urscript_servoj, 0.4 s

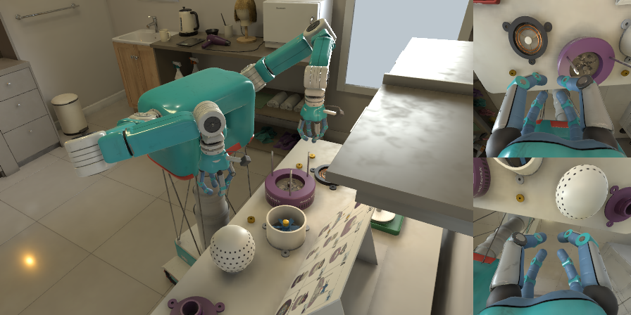R joints 99 78 -69 114 -67 97 -7, 401 -276 215, 0 0 -100, -38 -92 0, 28, tips 0 -21 123, 20 0 123, 0 21 123, -21 0 123. L joints 125 55 -102 104 -57 76 27, 433 143 196, 0 0 -100, 79 -61 0, 25, tips 0 19 123, 19 0 123, 0 -19 123, -19 0 123. Torso joints 345. Base. Camera 961 -734 783, -60 58 -55, 72 69 -6
servoj([1.7311, 1.3533, -1.2097, 1.9942, -1.1725, 1.6923, -0.1232]) # right
rq_move(198) # right
set_thumb([0.000, -0.021, 0.123]) # right
set_index([0.020, 0.000, 0.123]) # right
set_middle([0.000, 0.021, 0.123]) # right
set_ring([-0.021, 0.000, 0.123]) # right
servoj([2.1841, 0.9513, -1.7856, 1.8083, -0.9958, 1.3198, 0.4632]) # left
rq_move(203) # left
set_thumb([0.000, 0.019, 0.123]) # left
set_index([0.019, 0.000, 0.123]) # left
set_middle([0.000, -0.019, 0.123]) # left
set_ring([-0.019, 0.000, 0.123]) # left
set_torso([0.345])
set_base([0.000, 0.000, 0.0000])

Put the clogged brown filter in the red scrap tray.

servoj([1.7503, 1.3565, -1.2340, 1.9941, -1.1667, 1.6820, -0.1272]) # right
set_middle([0.000, 0.021, 0.124]) # right
servoj([2.2144, 0.7029, -1.7397, 1.6677, -0.9418, 1.2998, 0.5754]) # left
rq_move(202) # left
set_thumb([0.000, 0.020, 0.123]) # left
set_index([0.020, 0.000, 0.123]) # left
set_middle([0.000, -0.020, 0.123]) # left
set_ring([-0.020, 0.000, 0.124]) # left
set_base([0.000, 0.000, 0.0004])
